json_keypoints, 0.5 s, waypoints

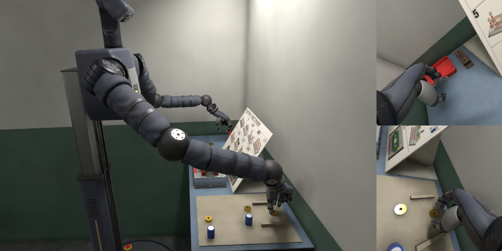R 645 -263 890, 0 0 -100, 62 79 0, 38, tips 15 20 124, 24 73 126, 6 73 125, -9 40 66, -21 39 59. L 539 448 928, 0 1 -100, -100 -3 0, 29, tips 14 -25 124, 24 -69 125, 6 -69 125, -10 -40 66, -22 -39 60. Base. Camera 369 -1039 1475, -3 95 -32, 100 2 -4
{"right": {"points": [645.0, -262.8, 1010.0, 627.5, -285.4, 890.0, 662.9, -240.1, 890.0], "thumb": [15.2, 20.3, 124.4], "index": [23.8, 73.1, 125.7], "middle": [6.0, 72.6, 125.0], "ring": [-9.5, 40.4, 65.8], "little": [-21.0, 38.8, 59.4]}, "left": {"points": [539.2, 447.1, 1048.4, 514.4, 447.2, 928.4, 563.7, 448.5, 928.4], "thumb": [14.5, -24.7, 124.1], "index": [23.8, -68.7, 125.5], "middle": [6.0, -69.4, 125.0], "ring": [-10.2, -40.5, 66.5], "little": [-21.6, -38.6, 59.8]}, "base": [0.0, 0.0, 0.000]}

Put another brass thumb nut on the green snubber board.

{"right": {"points": [645.0, -261.5, 999.3, 631.0, -279.9, 879.2, 659.5, -243.4, 879.3], "thumb": [15.2, 25.3, 124.4], "index": [23.8, 65.9, 124.8], "middle": [6.0, 68.6, 125.0], "ring": [-9.5, 40.4, 66.0], "little": [-21.6, 38.8, 59.4]}, "left": {"points": [539.4, 447.0, 1048.3, 514.6, 447.0, 928.3, 564.0, 448.4, 928.3], "thumb": [14.7, -25.1, 124.2], "middle": [6.0, -68.6, 125.0], "ring": [-10.3, -40.5, 66.6], "little": [-21.3, -38.6, 59.9]}, "base": [0.1, 0.0, 0.000]}
